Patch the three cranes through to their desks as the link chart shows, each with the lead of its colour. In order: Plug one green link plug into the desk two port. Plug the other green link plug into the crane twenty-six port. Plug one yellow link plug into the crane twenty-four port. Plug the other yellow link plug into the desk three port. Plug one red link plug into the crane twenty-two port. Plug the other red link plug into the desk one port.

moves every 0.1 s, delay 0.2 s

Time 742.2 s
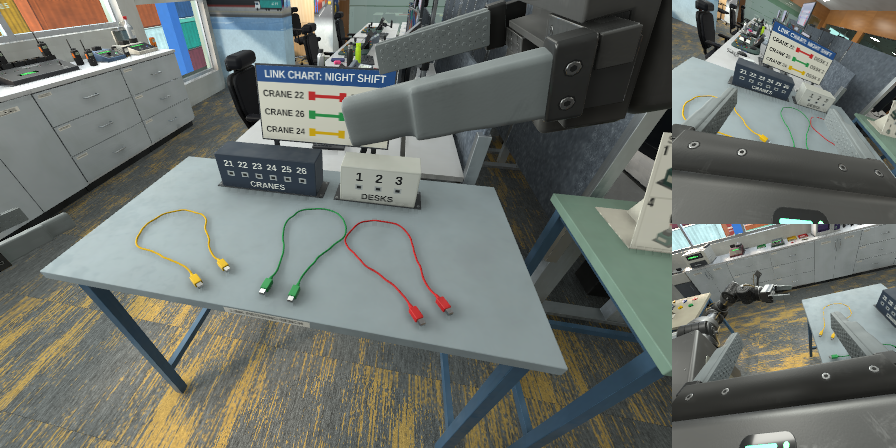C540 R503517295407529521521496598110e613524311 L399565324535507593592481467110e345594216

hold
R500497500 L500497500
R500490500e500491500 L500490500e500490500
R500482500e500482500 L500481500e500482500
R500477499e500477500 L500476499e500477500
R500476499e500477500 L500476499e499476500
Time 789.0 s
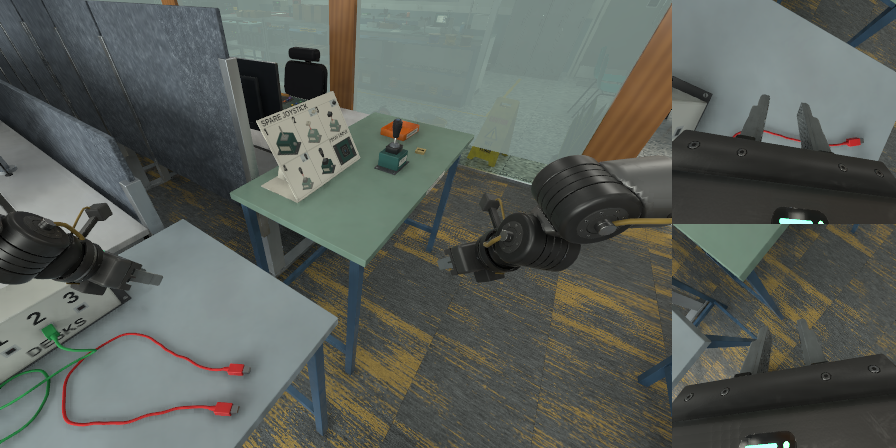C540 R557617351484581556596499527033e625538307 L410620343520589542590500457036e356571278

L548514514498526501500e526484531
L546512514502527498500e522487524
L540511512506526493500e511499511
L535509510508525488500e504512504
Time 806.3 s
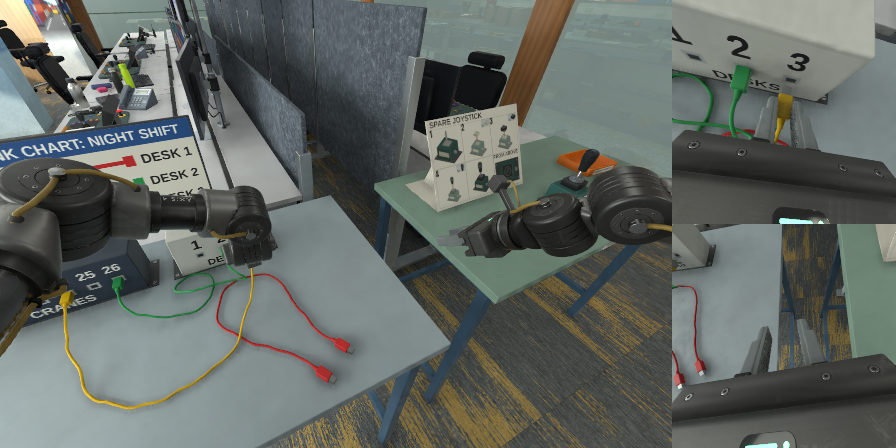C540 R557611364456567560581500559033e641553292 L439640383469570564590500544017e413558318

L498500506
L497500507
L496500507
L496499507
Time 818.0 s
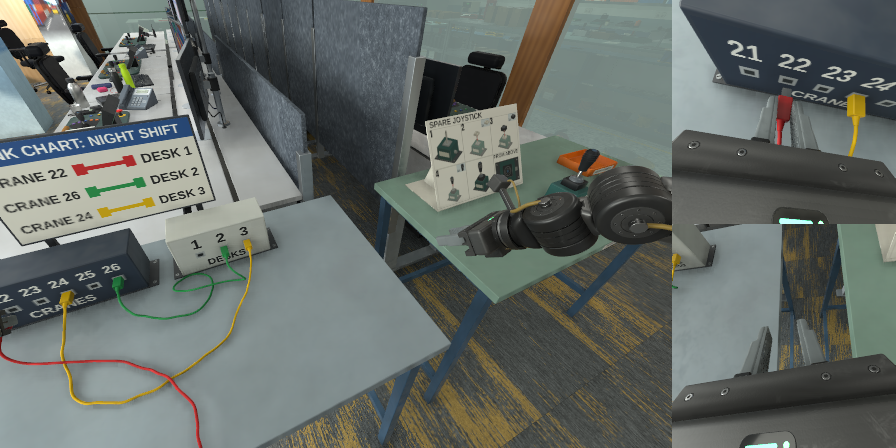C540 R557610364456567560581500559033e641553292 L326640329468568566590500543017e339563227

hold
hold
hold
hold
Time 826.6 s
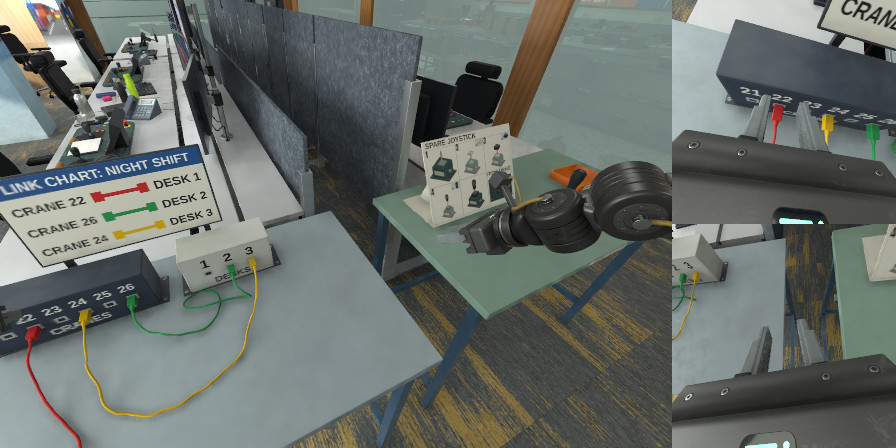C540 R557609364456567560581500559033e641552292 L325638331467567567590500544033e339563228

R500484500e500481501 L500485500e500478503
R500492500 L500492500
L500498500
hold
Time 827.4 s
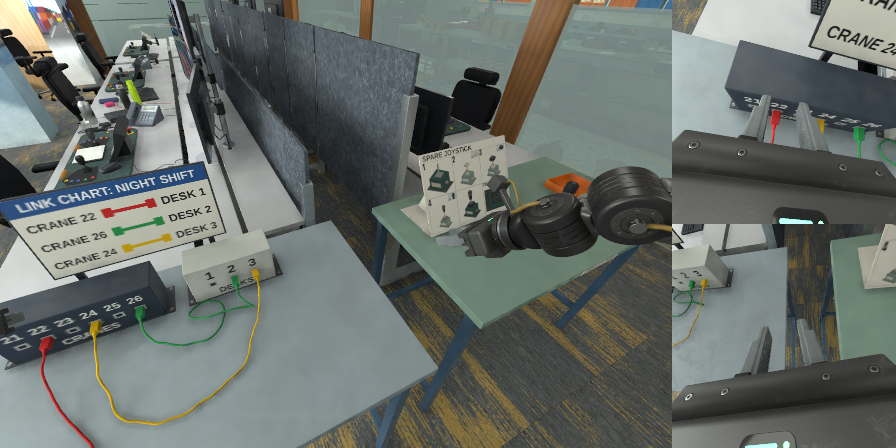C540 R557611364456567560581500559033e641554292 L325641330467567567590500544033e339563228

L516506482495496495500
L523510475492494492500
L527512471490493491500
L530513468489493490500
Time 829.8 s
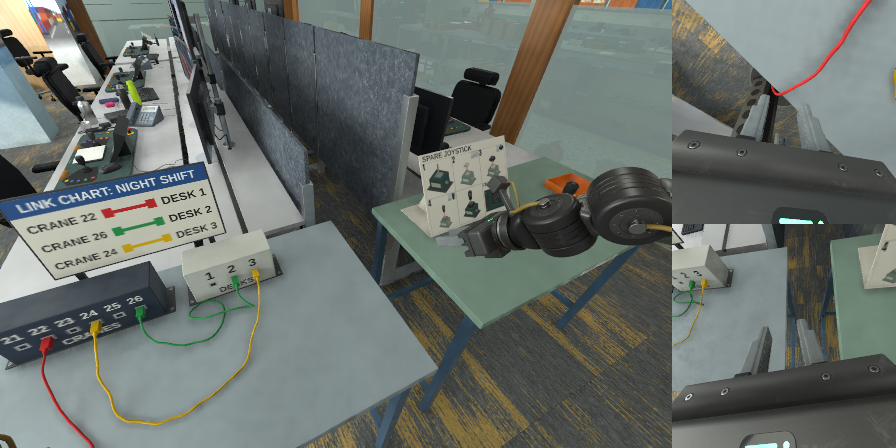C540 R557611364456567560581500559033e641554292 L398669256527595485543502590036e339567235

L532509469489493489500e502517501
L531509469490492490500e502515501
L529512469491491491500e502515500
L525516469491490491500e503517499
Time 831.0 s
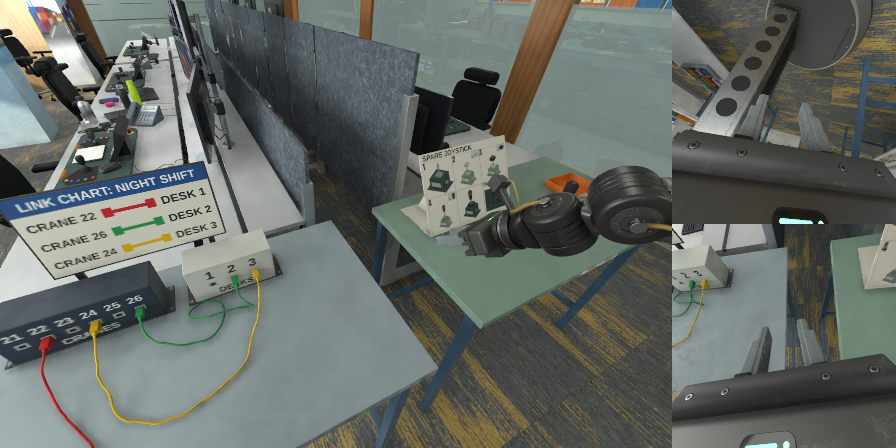C540 R557611364456567560581500559033e641553292 L420693221560578483500521598039e342586231

L491531483500487502500
L491531483499487502500
L491530484499486502500
L490530487500486502500
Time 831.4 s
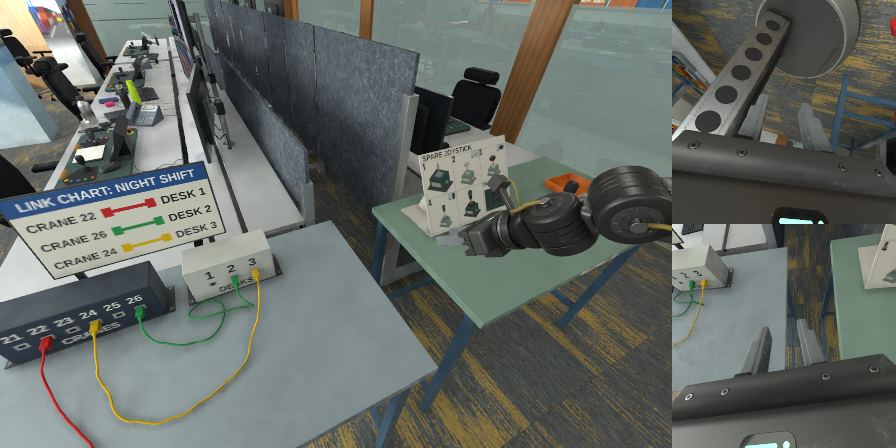C540 R557610364456567560581500559033e641553292 L417706214560579493481522596039e345594228

L490529491500487501500
L490528496501487501500
L489526502501486501500
L488525507502486501500
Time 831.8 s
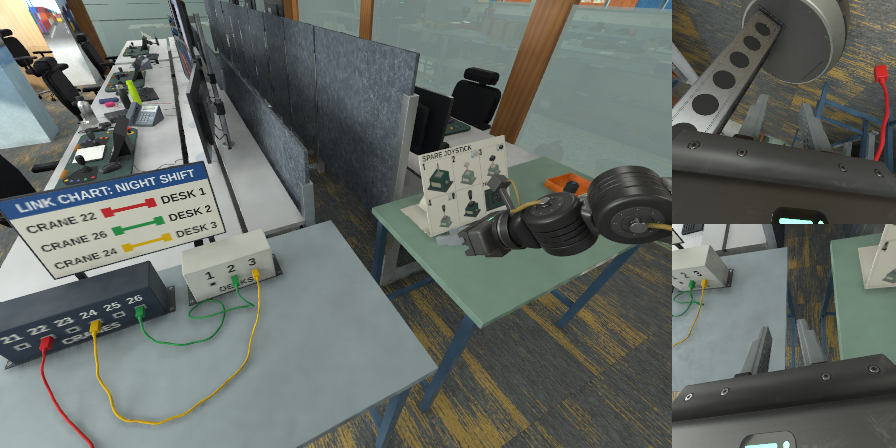C540 R557610364456567560581500559033e641554292 L412719209560580505462523590039e350604223

L487524513503486501500
L487522517503486501500
L487521522504486501500
L487520525504486501500
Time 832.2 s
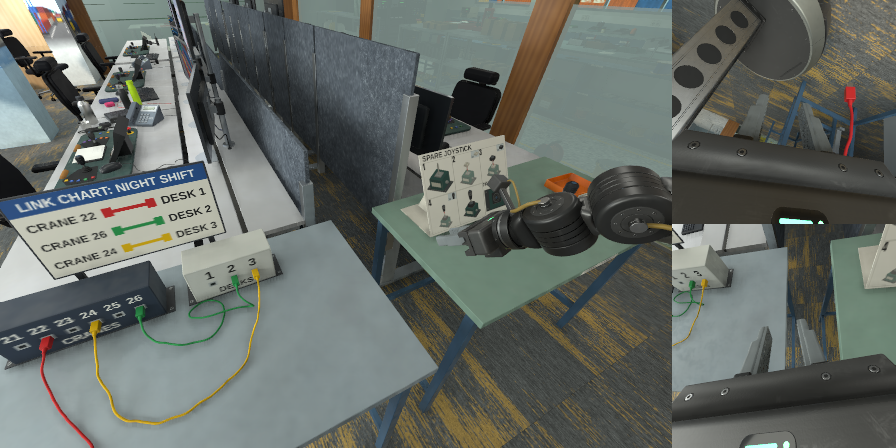C540 R557610364456567560581500559033e641554292 L407730213556580519444520581039e355613218

L487519525504486500500
L486519525504486500500
L487519524504487500500
L488517522504488500500
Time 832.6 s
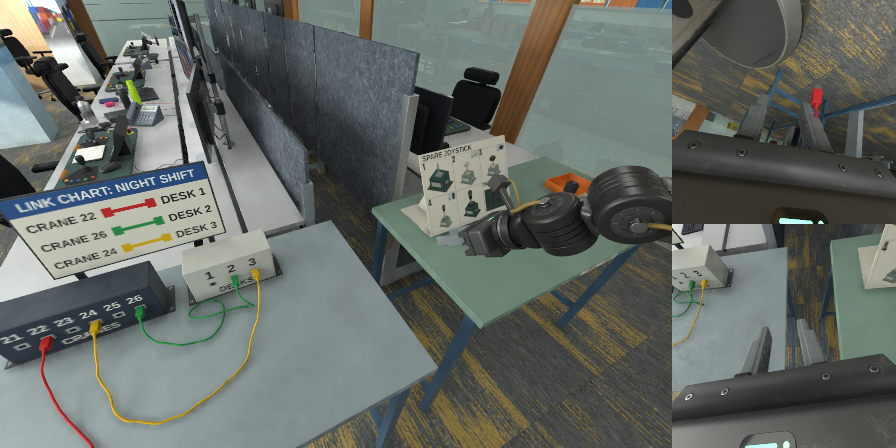C540 R557610364456567560581500559033e641553292 L401738223551579535429516568039e361621213

L491512516503491500500
L494507509501495500500
L497503504
L499501501500499500500e502503503
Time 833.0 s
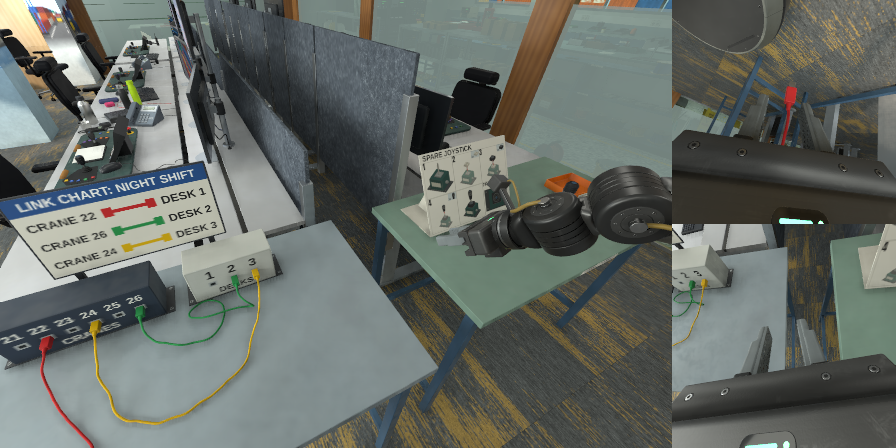C540 R557610364456567560581500559033e641554292 L397745231545577546419513557039e369628210

hold
hold
L502505505
L505510509501500500496
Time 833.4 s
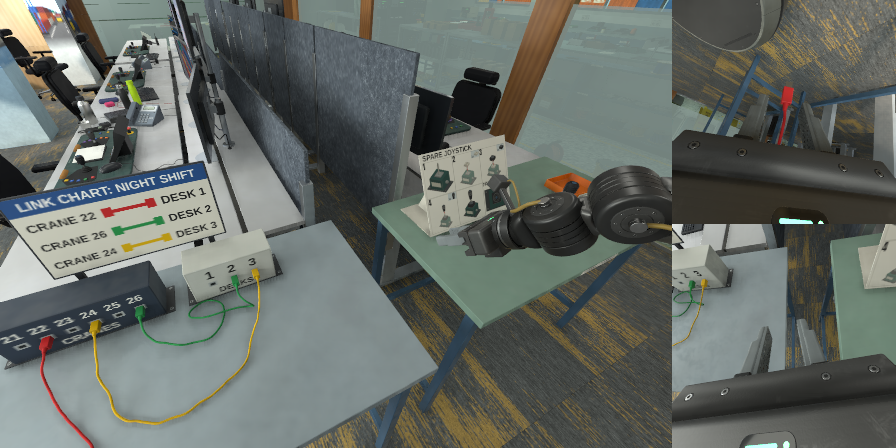C540 R557610364456567560581500559033e641553292 L396745232545577546418513556039e370629210

L509517515
L510520517500500500492
L512520520
L511517517500500501500
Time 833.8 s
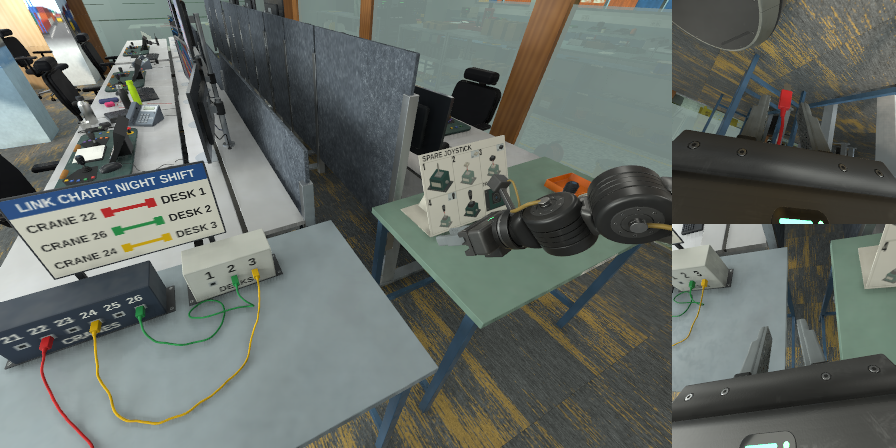C540 R557610364456567560581500559033e641553292 L399750237545576547418513556031e375633211

L509511513
L506506508
L503503504500500500500
hold
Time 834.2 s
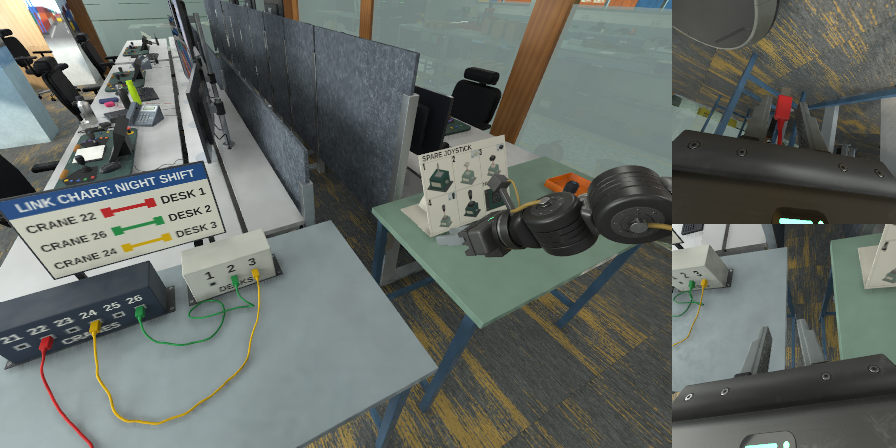C540 R557610364456567560581500559033e641553292 L403756243544576547418513556031e383640214

hold
L500500500500500500469
hold
hold
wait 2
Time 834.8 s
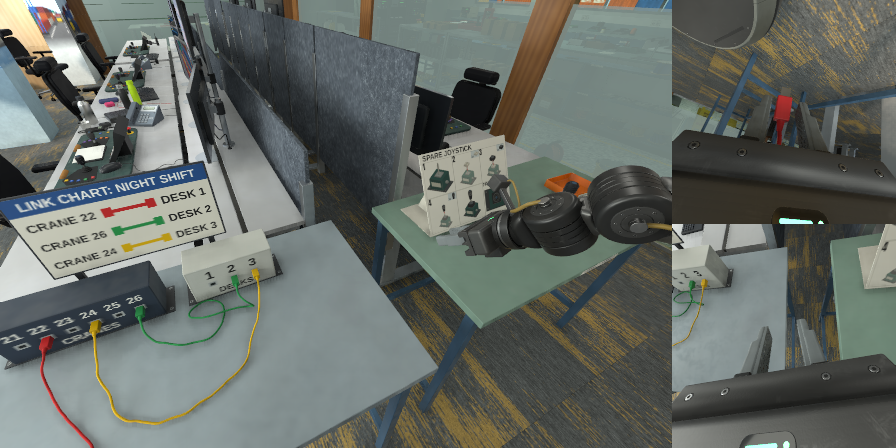C540 R557610364456567560581500559033e641553292 L403757244544576547418513556029e384641215

hold
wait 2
L504495495500500498500
L508490490499500496500
L514481482498499492500
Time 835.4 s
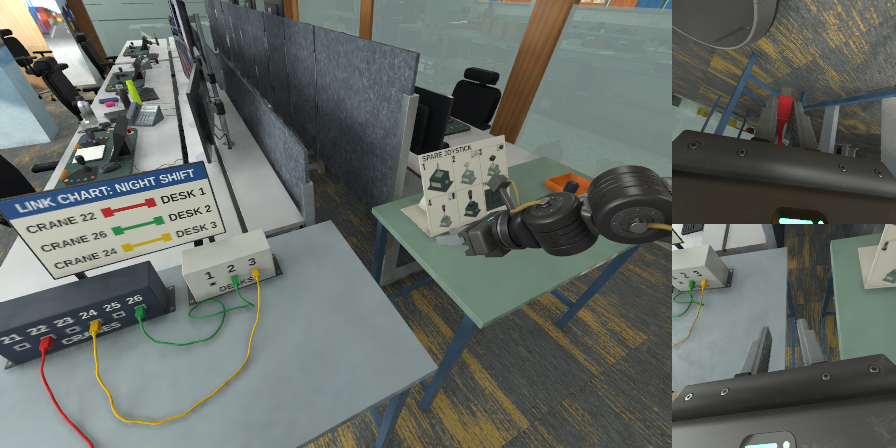C540 R557610364456567560581500559033e641553292 L403757244544576547418513556017e384641215

L520473476497499489500
L523467470496499487500
L526464467496498485500
L527463467497498485500e486485488
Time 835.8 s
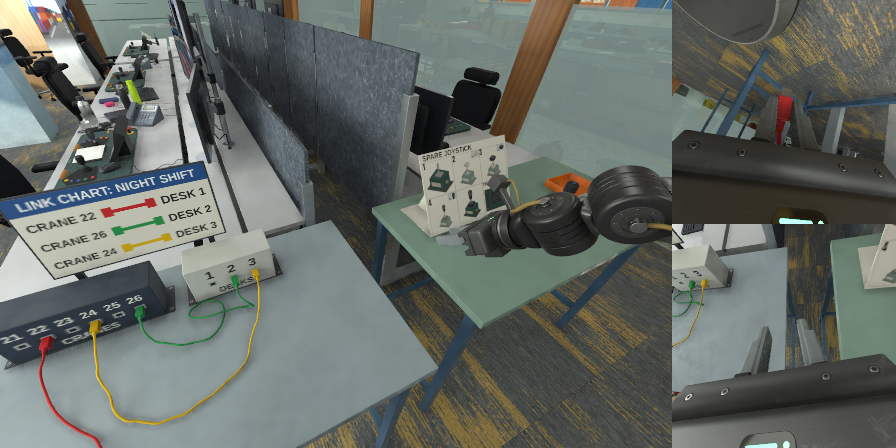C540 R557610364456567560581500559033e641553292 L409750237551573546419522555017e377635212

L526463468497498485500
L521460469497499486500
L514458472498501489500
L501456479499506496500
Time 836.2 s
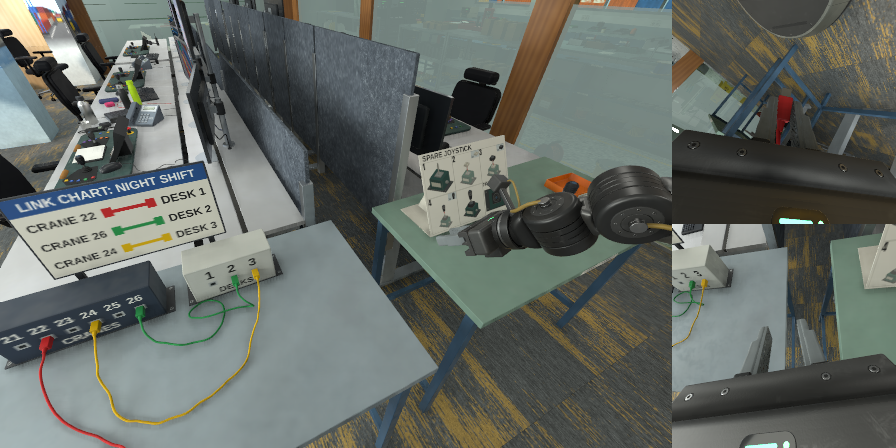C540 R557610364456567560581500559033e641553292 L420734223564563543425542551017e370628207

L486458488501510503500
L476463497502512507500
L473470502503512508500
L472473504503512509500
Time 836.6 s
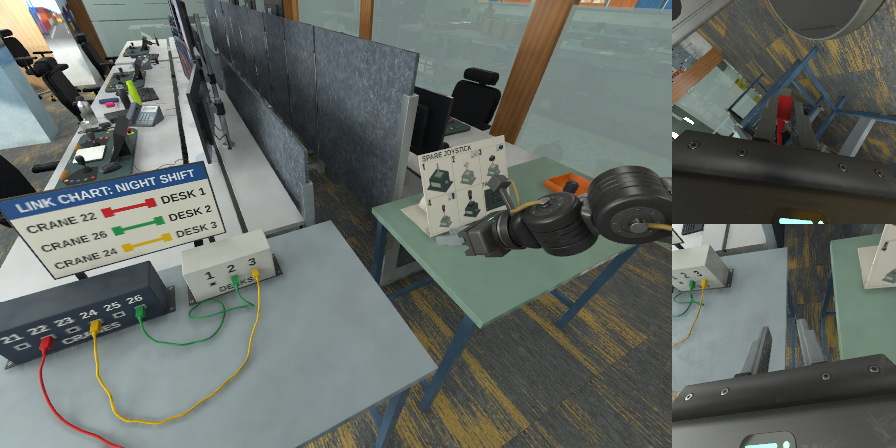C540 R557610364456567560581500559033e641554292 L421716214571560538431547555017e358615208

L472473504503512510500
L471472503503512510500
L471473503503512510500
L471473504503512510500
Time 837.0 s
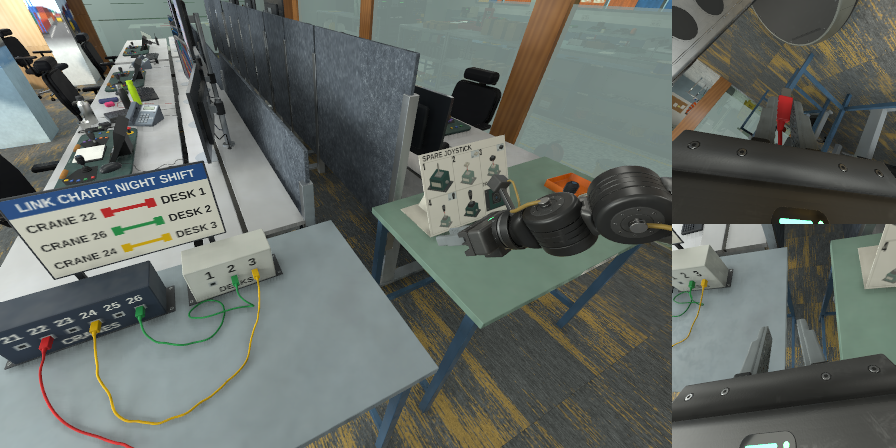C540 R557610364456567560581500559033e641553292 L410704215567568528436535568017e347596214

L471473504503512510500
L472473504503512510500
L471472504503512510500
L471472505503511509500
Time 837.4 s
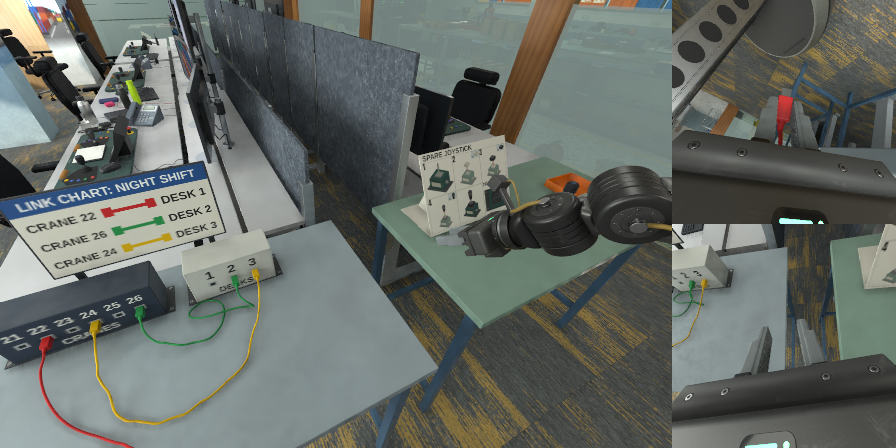C540 R557610364456567560581500559033e641554292 L395690216559578519446521582017e340572215

L471473505502511509500
L474475508503512510500e503462489
L478477511504512510500e504466489
L483480515505511509500
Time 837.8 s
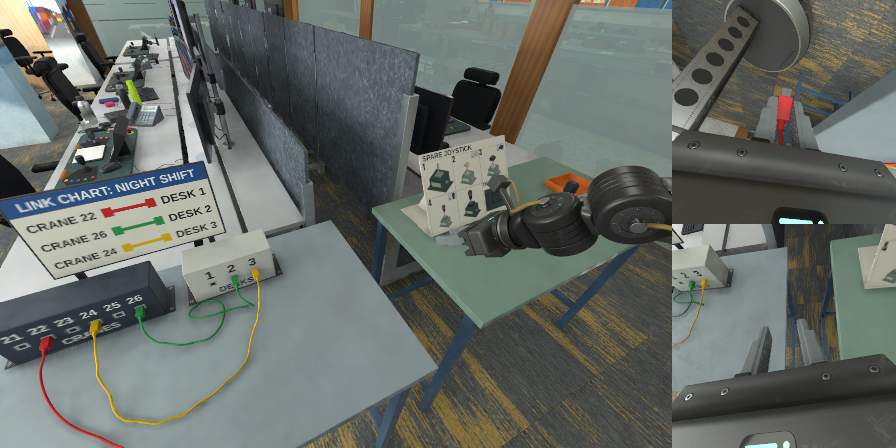C540 R557610364456567560581500559033e641554292 L384680218551585513457512589017e340557213

L487483520505511508500
L494488526506511507500
L499491530507511507500
L504494534508511506500
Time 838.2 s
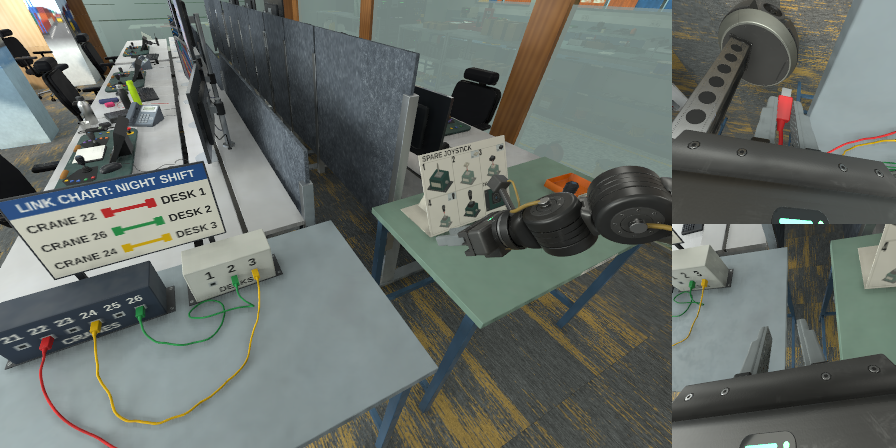C540 R557611364456567560581500559033e641554292 L376671225541591511472501596017e341545209

L507496537508510506500
L509497539509510505500
L510498539509510505500
L510498539509510505500
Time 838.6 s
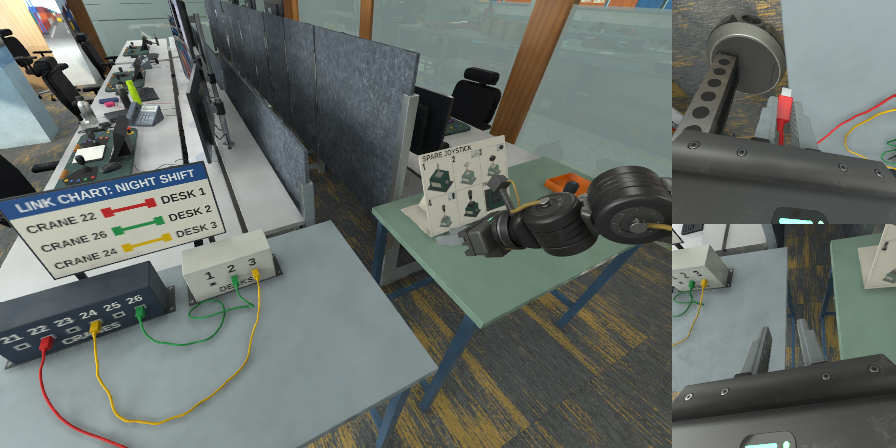C540 R557611364456567560581500559033e641554292 L377668239534593515488488599017e341545210

L510498539509510505500
L511497539509511505500
L511497539509511505500
L510497539509510505500
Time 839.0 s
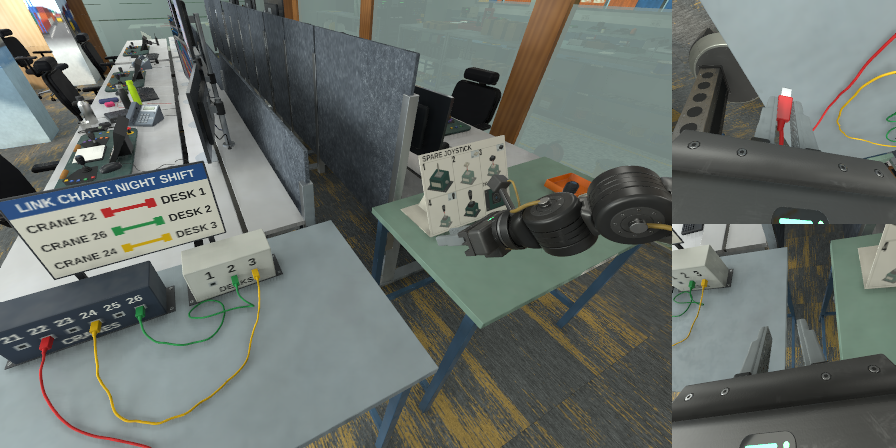C540 R557611364456567560581500559033e641554292 L382667255530593522505475597017e340550212

L510497539509510505500
L510497539509510505500
L511497539509510505500
L511497541509510505500
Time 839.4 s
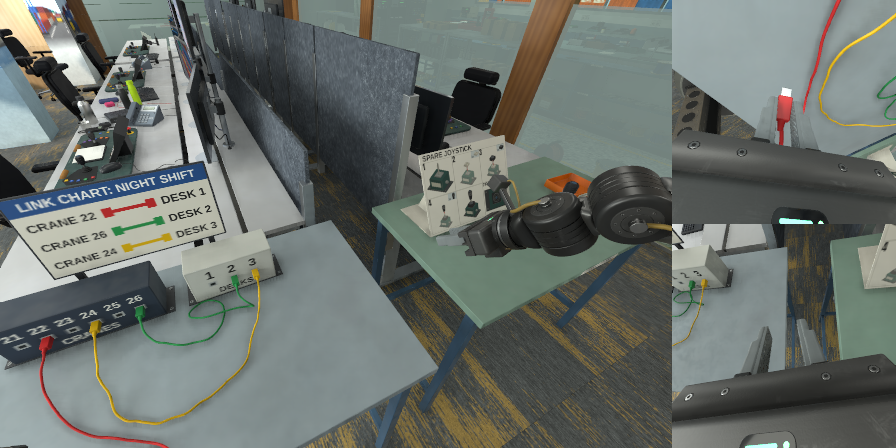C540 R557610364456567560581500559033e641554292 L386666272527591530522464590017e339558216

L512497541509510506500
L513498541508510508500
L514498541508509509500
L514498541507509510500
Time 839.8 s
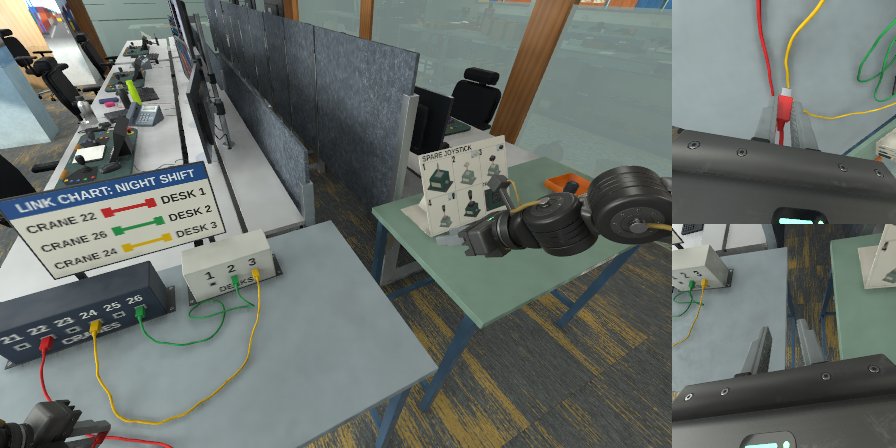C540 R557610364456567560581500559033e641554292 L391665290525589538539455580017e339568223

L514498542507508512500
L515498541507507513500e511527538
L515499539506506514500e514525542
L515499539505506515500
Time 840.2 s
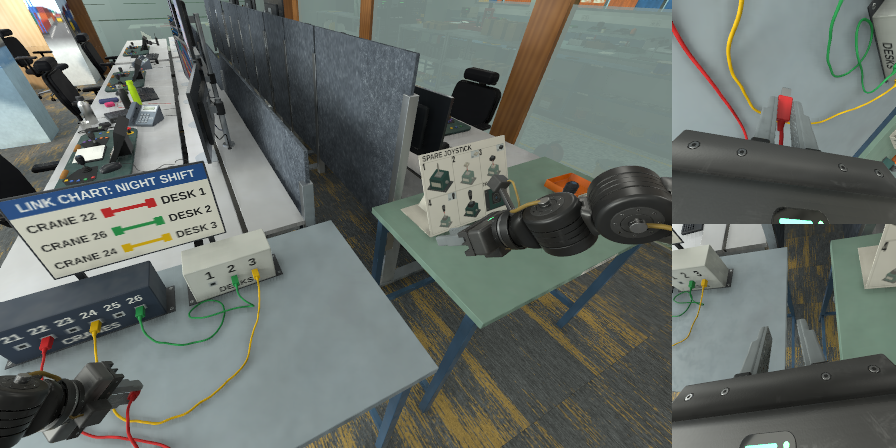C540 R557610364456567560581500559033e641554292 L396664308517588545556454569017e342581235

L516499538505505516500
L516498538505504517500
L516498537505504517500
L515498537505504517500
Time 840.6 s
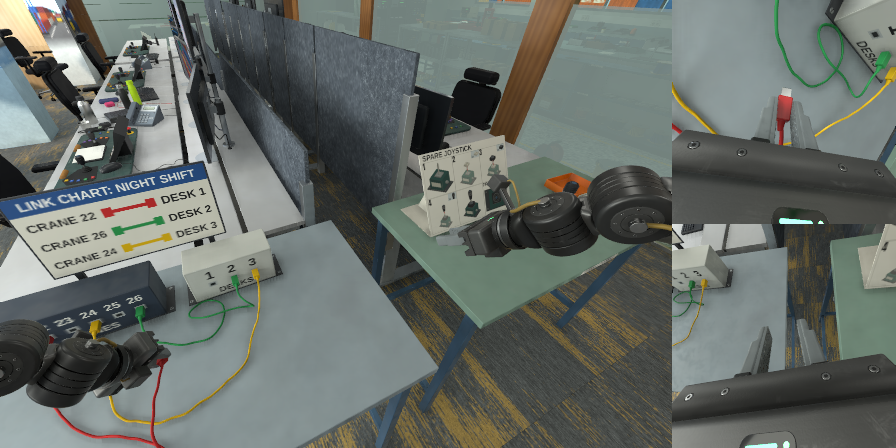C540 R557610364456567560581500559033e641553292 L403664324503586551571463560017e349592254

L515498537505504516500
L516498537505505516500
L515498537505505516500
L514500538504504517500e535504537
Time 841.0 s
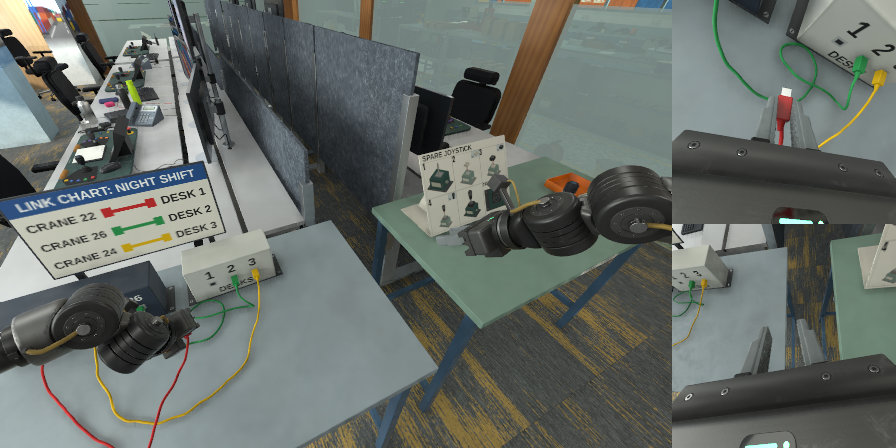C540 R557610364456567560581500559033e641553292 L409663341486581557582477552017e362598274

L513503540504504516500e532499532
L506512540504503512500e520493522
L497520536503502507500
L492519526
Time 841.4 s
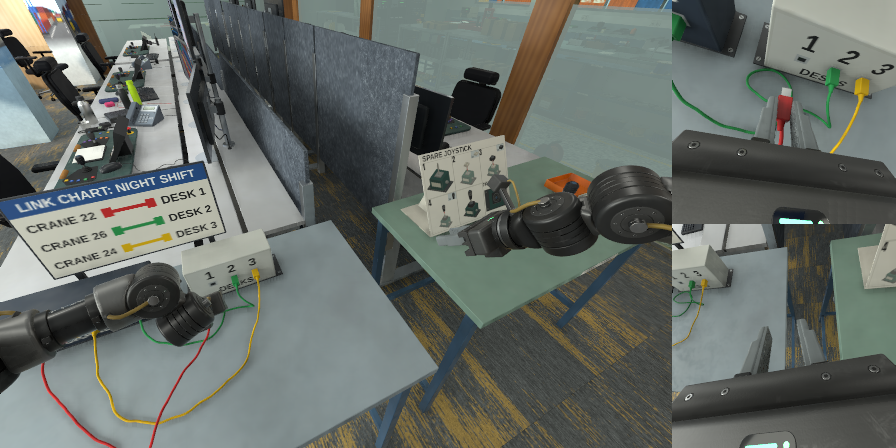C540 R557610364456567560581500559033e641553292 L415663358472572564589495545017e376600290

L493513515
L496507506
L498502501500500500500
hold
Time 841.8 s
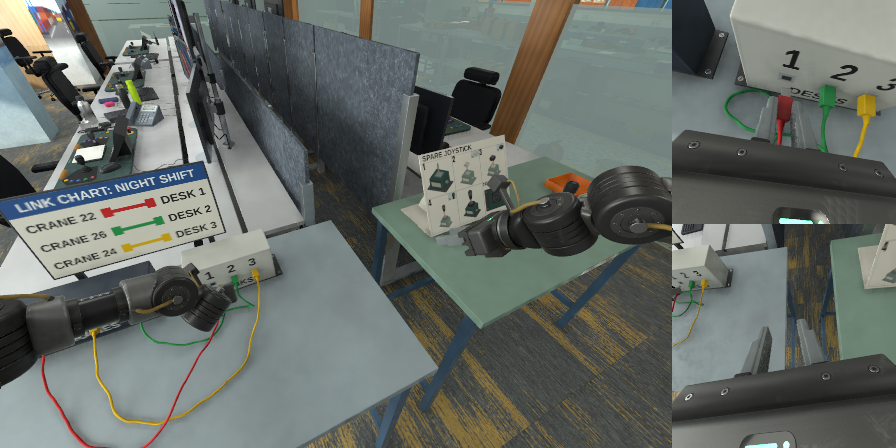C540 R557611364456567560581500559033e641554292 L414670370468568566590500544017e380597294

hold
hold
hold
L499501499
